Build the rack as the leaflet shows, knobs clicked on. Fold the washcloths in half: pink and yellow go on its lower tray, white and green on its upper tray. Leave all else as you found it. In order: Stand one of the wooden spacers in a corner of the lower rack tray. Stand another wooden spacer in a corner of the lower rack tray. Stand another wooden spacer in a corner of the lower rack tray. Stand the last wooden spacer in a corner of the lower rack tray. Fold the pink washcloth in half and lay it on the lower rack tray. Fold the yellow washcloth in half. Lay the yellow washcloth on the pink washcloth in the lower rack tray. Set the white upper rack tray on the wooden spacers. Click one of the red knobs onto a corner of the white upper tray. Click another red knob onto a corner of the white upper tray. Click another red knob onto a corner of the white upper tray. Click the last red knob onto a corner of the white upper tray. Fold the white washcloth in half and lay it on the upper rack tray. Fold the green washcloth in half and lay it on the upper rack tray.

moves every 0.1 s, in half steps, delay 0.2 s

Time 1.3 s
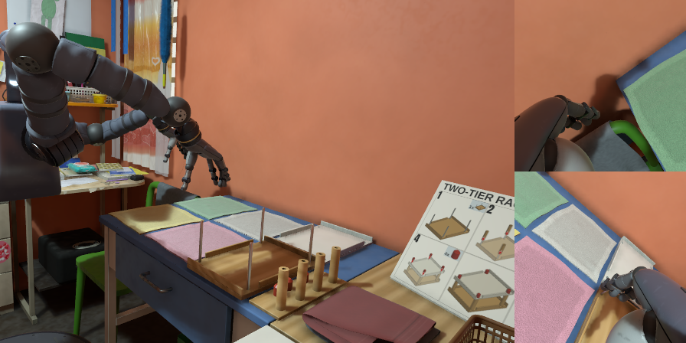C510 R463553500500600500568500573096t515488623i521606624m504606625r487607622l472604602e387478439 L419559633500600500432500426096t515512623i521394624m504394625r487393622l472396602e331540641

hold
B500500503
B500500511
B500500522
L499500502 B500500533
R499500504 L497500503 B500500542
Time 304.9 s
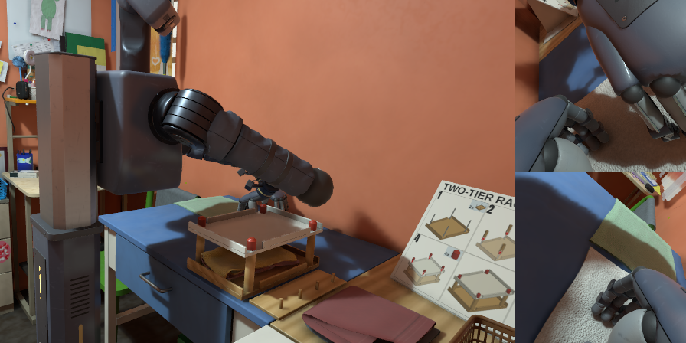C510 R496601563498600502431497573031t514520625i521566625m504566625r488565622l473569609e535544470 L518600583502600498432503573033t515482625i521433626m504434626r488436622l472435609e428538591

Ri500495500m500494500r500495500l500494500 Li500510499m500506500r500505500l500504500
Ri500494500m500494500r500495500l500494500 Li500508499m500506499r500505500l500504500
Ri500494500m500493500r500495500l500494500 Li500509499m500507499r500505500l500504500
Ri500494500m500493499r500495500l500494500 Li500503499m500506500r500505500l500504500
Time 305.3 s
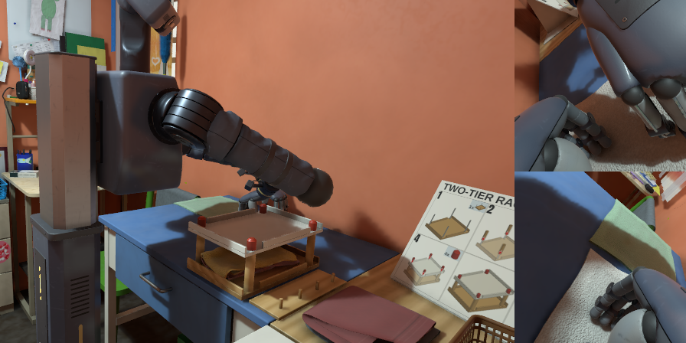C510 R496601563498600502431497573026t514520625i521561626m504561626r488559622l472562610e535544470 L518600583502600498432503573026t514482625i521440627m504441626r488442622l472440609e428538592

Ri500493500m500492499r500495500l500494500 Lm500505500r500505500l501505500
Ri500493499m500497498r500495500l500494500 Lm500506500r500505500l501505500
Ri500492498m500499499r500495500l500494500 Lm500506499r500506500l500505500
Rt501514498i500493498m500495498r500495500 Lt501493500i500504499m500502499r500503500
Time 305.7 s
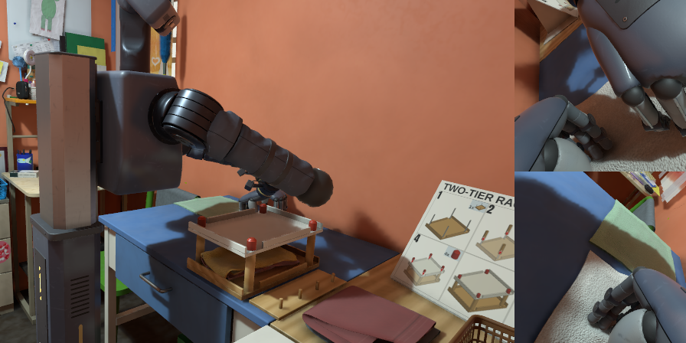C510 R496600563498600503431497573021t514519625i521555626m504556627r488553622l472555610e535544470 L518600583502600498432503573023t515482625i521442626m504446626r488447622l472445609e428538592

Rt503530492i499488494m501491496 L497510503t502477496i499511496m500505497r500502500l500503500
Rt505543483i498481490m501487494 Lt504462488i499519492m501509495
R500506500t505538482i498482490m501487494 Lt505453480i498524489m501512494
Rt505530485 Lt505465483m501511495
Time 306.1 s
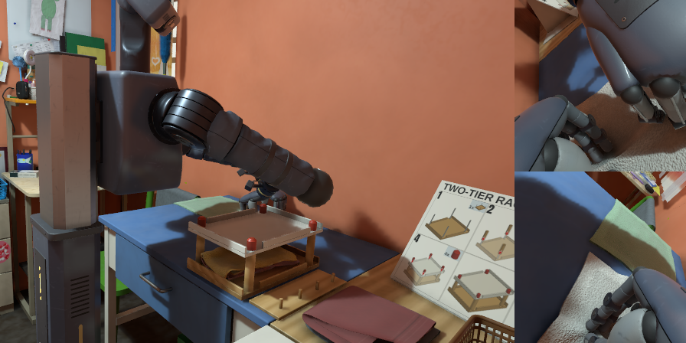C510 R496601563498600503431497573004t515530623i521545624m504551625r488548622l472550610e535544470 L518600583502600498432503573016t515479625i521445625m504450625r487452622l472450609e427538592

R499506498i498481490m501492497 Lt504465483i497518492
R500506500t507527486i498480489m501491496 Lt504464482i498519491m499511494
Rt507528485m502490496 Lt505463481i498521490m500511494
R500506500t507529485 L500508500t505462481i498521490
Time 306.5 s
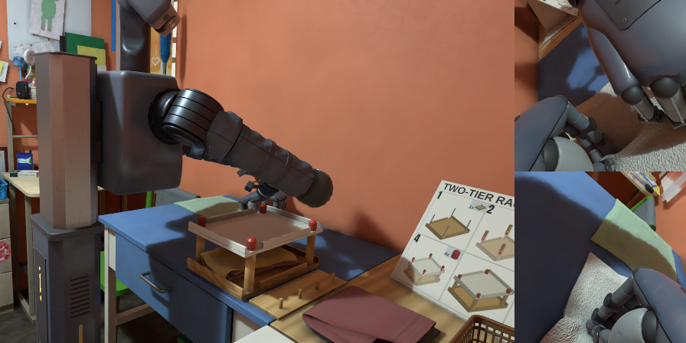C510 R496601563498600503431497573000t512542620i520545624m503545623r488547622l472550610e535544470 L518601583502600498432503573000t515467623i521452624m505454624r487453622l472451609e427538592

R500508500 Li498522489
Rt507529484 Lt505461480
Rt507530484 Lt505460480i497522488
hold
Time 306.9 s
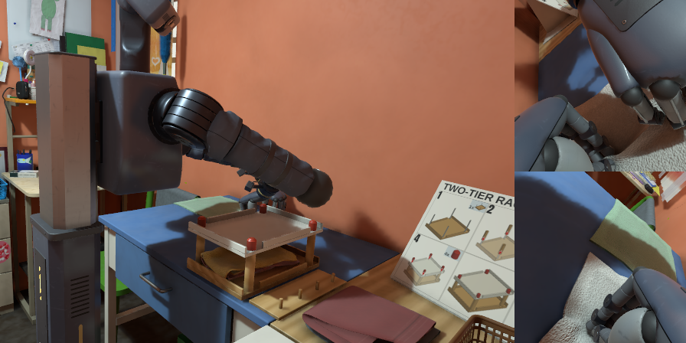C510 R496601563498600503431497573000t512543621i521545624m503545624r488547622l472550610e535544470 L518601583502600498432503573000t515467623i521453625m504454624r487453622l472451609e427538592

hold
R500504500 Lt505459479
R500502500
R500494500
R500486500t508529483i497480489
R500482500m502490494l501499500
